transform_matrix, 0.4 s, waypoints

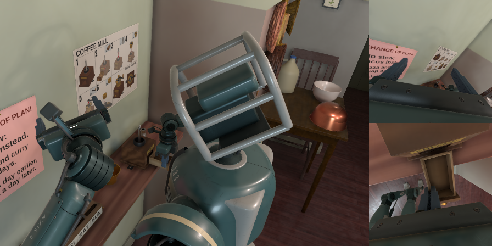R 325 -377 43, 1 0 -100, 0 -100 0, 3. L 356 124 538, 74 -67 -7, -62 -73 29, 110. Base. Camera -56 584 901, 27 -81 -53, -92 -37 10
right matrix: 1.000 0.005 0.012 0.325 0.005 -1.000 0.002 -0.377 0.012 -0.002 -1.000 0.043; gripper: 0.003
left matrix: 0.244 -0.623 0.743 0.356 0.172 -0.726 -0.666 0.124 0.954 0.291 -0.070 0.538; gripper: 0.110
base: 0.000 0.000 0.000

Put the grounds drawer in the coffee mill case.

right matrix: 1.000 0.005 0.004 0.335 0.005 -1.000 -0.002 -0.377 0.004 0.002 -1.000 0.043; gripper: 0.000
left matrix: 0.244 -0.623 0.743 0.356 0.172 -0.726 -0.666 0.124 0.954 0.290 -0.070 0.538
